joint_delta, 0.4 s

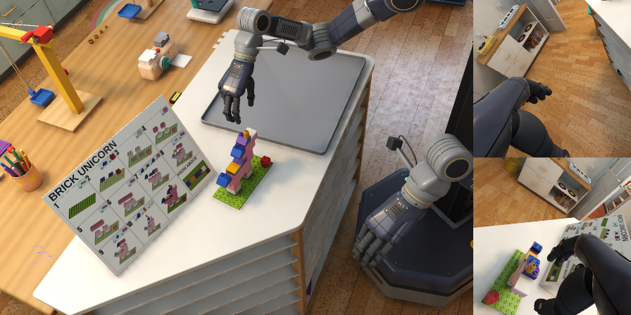R joints 46 51 -37 90 53 -89 -16, 559 -271 232, 5 7 -100, 89 44 8, 60, tips 15 10 125, 24 85 126, 6 84 126, -10 40 65, -21 38 58. L joints 46 52 -52 108 35 -98 26, 516 232 235, 0 0 -100, -100 0 0, 96, tips 15 12 123, 21 -106 124, 4 -106 125, -13 -107 122, -28 -104 102. Torso joints 573. Base. Camera 909 553 1139, -22 -59 -78, -86 49 -14

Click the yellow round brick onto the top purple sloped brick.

R609479542515554434397510t500494500i500505500m500505500r500500501l500501502 L500500500499500500500500 B500500500
